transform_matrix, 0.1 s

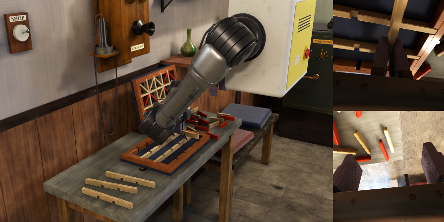R 370 -470 133, 0 0 -100, 0 -100 0, 94. L 383 -98 62, 4 1 -100, 1 -100 0, 8. Camera -315 1119 668, 49 -80 -35, -85 -53 -1
right matrix: 1.000 0.000 0.000 0.370 0.000 -1.000 -0.002 -0.470 0.000 0.002 -1.000 0.133; gripper: 0.094
left matrix: 0.999 0.015 0.036 0.383 0.015 -1.000 0.005 -0.098 0.036 -0.005 -0.999 0.062; gripper: 0.008

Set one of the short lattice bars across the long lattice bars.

right matrix: 1.000 0.001 0.000 0.370 0.001 -1.000 -0.001 -0.470 0.000 0.001 -1.000 0.133
left matrix: 0.999 0.011 0.034 0.383 0.011 -1.000 0.003 -0.103 0.034 -0.003 -0.999 0.054; gripper: 0.000
